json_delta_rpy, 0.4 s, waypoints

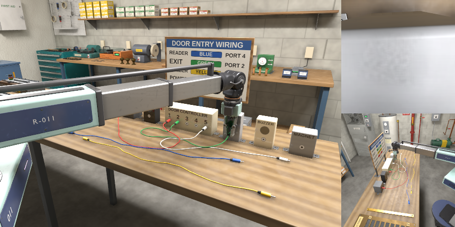R 891 222 912, 0 0 -100, 62 -78 0, 12. Base. Camera 323 -562 1345, 34 88 -35, 93 -36 -1

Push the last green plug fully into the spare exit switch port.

{"arm": {"position": {"x": -2.2, "y": -0.6, "z": -0.1}, "rotation": {"roll": 0.1, "pitch": -0.1, "yaw": 0.5}, "grip": 0.27}, "base": {"forward": -0.1, "left": 0.0, "turn_left": 0.0}}
